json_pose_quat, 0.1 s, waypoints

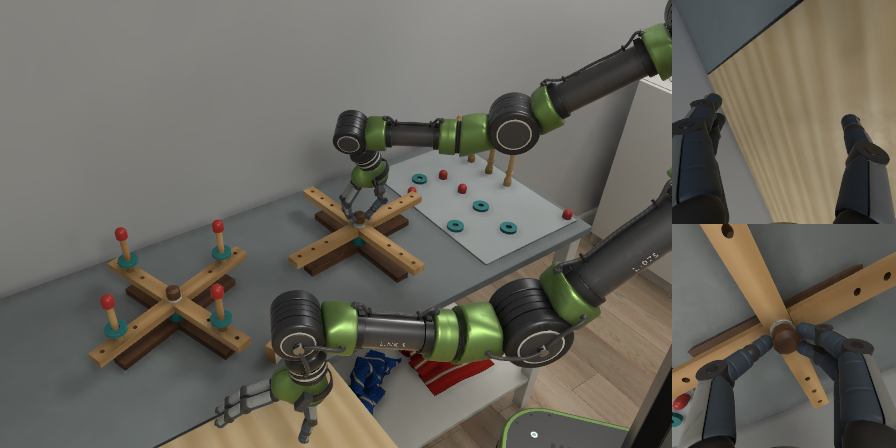R 687 -179 100, 14 12 -98, 79 59 18, 25, tips 0 -21 144, 12 22 146, -12 21 146. L 674 472 151, 49 20 -85, -78 -33 -53, 126, tips 0 75 145, 12 -74 147, -12 -74 147. Base. Camera 398 1017 1033, 22 -76 -62, -96 -29 1
{"right": {"position": [0.687, -0.179, 0.100], "rotation": [0.037, 0.444, 0.891, 0.084], "gripper": 0.025, "thumb": [0.000, -0.021, 0.144], "index": [0.012, 0.022, 0.146], "middle": [-0.012, 0.021, 0.146]}, "left": {"position": [0.674, 0.472, 0.151], "rotation": [0.229, -0.801, 0.533, -0.152], "gripper": 0.126, "thumb": [0.000, 0.075, 0.145], "index": [0.012, -0.074, 0.147], "middle": [-0.012, -0.074, 0.147]}, "base": [0.000, 0.000, 0.000]}

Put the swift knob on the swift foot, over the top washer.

{"right": {"position": [0.688, -0.180, 0.103], "rotation": [0.007, 0.085, 0.993, 0.080], "gripper": 0.029, "thumb": [0.000, -0.023, 0.144], "index": [0.012, 0.024, 0.146], "middle": [-0.012, 0.024, 0.146]}, "left": {"position": [0.673, 0.472, 0.151], "rotation": [0.226, -0.799, 0.536, -0.154]}}
